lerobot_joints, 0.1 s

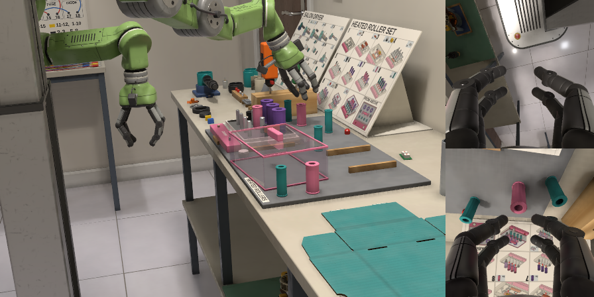R joints -46 47 10 35 6 -84 -24, 604 247 888, 46 6 -88, -13 99 0, 33, tips 18 -24 147, 18 25 147, -18 25 147, -18 -25 147. L joints -15 -64 18 139 143 114 142, 140 183 821, 0 0 -100, -96 26 0, 40, tips 18 28 147, 18 -28 147, -18 -28 147, -18 28 147. Torso joints 725. Base. Camera 51 -1343 1245, 18 94 -29, 98 -21 -6
{"right_j1.pos": -46.4, "right_j2.pos": 47.4, "right_j3.pos": 10.1, "right_j4.pos": 34.5, "right_j5.pos": 5.9, "right_j6.pos": -83.6, "right_j7.pos": -24.2, "right_grip.pos": 26, "right_thumb_x.pos": 18.4, "right_thumb_y.pos": -24.3, "right_thumb_z.pos": 146.9, "right_index_x.pos": 18.4, "right_index_y.pos": 25.0, "right_index_z.pos": 146.8, "right_middle_x.pos": -18.4, "right_middle_y.pos": 25.0, "right_middle_z.pos": 146.8, "right_ring_x.pos": -18.4, "right_ring_y.pos": -25.1, "right_ring_z.pos": 146.8, "left_j1.pos": -14.8, "left_j2.pos": -63.7, "left_j3.pos": 18.2, "left_j4.pos": 138.6, "left_j5.pos": 142.6, "left_j6.pos": 113.8, "left_j7.pos": 142.0, "left_grip.pos": 32, "left_thumb_x.pos": 18.3, "left_thumb_y.pos": 28.4, "left_thumb_z.pos": 146.9, "left_index_x.pos": 18.4, "left_index_y.pos": -27.9, "left_index_z.pos": 147.1, "left_middle_x.pos": -18.4, "left_middle_y.pos": -27.8, "left_middle_z.pos": 146.6, "left_ring_x.pos": -18.4, "left_ring_y.pos": 28.1, "left_ring_z.pos": 146.7, "t1.pos": 724.6, "forward.pos": 0.0, "left.pos": 0.0, "turn_left.pos": 0.0}

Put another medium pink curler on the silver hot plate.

{"right_j1.pos": -46.4, "right_j2.pos": 47.6, "right_j3.pos": 9.7, "right_j4.pos": 34.3, "right_j5.pos": 5.7, "right_j6.pos": -83.0, "right_j7.pos": -24.2, "right_grip.pos": 26, "right_thumb_x.pos": 18.4, "right_thumb_y.pos": -24.3, "right_thumb_z.pos": 146.9, "right_index_x.pos": 18.4, "right_index_y.pos": 25.1, "right_index_z.pos": 146.8, "right_middle_x.pos": -18.4, "right_middle_y.pos": 25.4, "right_middle_z.pos": 147.0, "right_ring_x.pos": -18.4, "right_ring_y.pos": -25.3, "right_ring_z.pos": 146.8, "left_j1.pos": -14.6, "left_j2.pos": -63.7, "left_j3.pos": 18.2, "left_j4.pos": 138.6, "left_j5.pos": 142.6, "left_j6.pos": 113.8, "left_j7.pos": 141.8, "left_grip.pos": 32, "left_thumb_x.pos": 18.3, "left_thumb_y.pos": 28.9, "left_thumb_z.pos": 146.8, "left_index_x.pos": 18.4, "left_index_y.pos": -28.7, "left_index_z.pos": 147.0, "left_middle_x.pos": -18.4, "left_middle_y.pos": -27.9, "left_middle_z.pos": 146.5, "left_ring_x.pos": -18.4, "left_ring_y.pos": 27.9, "left_ring_z.pos": 146.9, "t1.pos": 724.6, "forward.pos": 0.0, "left.pos": -0.1, "turn_left.pos": 0.0}
